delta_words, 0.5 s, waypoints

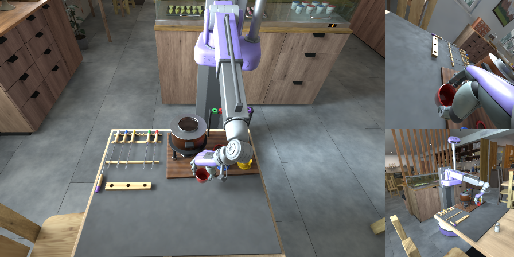R 55 739 459, -1 100 -1, -87 0 49, 45, tips 15 15 122, 24 75 123, 7 74 123, -8 28 66, -16 31 57. Base. Camera 841, 2 72 69, 100 -3 0

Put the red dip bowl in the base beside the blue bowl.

R right 80 up 12 away 89 cw 1 close 15t501520496i499490499m500490497r500500498l500500500 B500500500
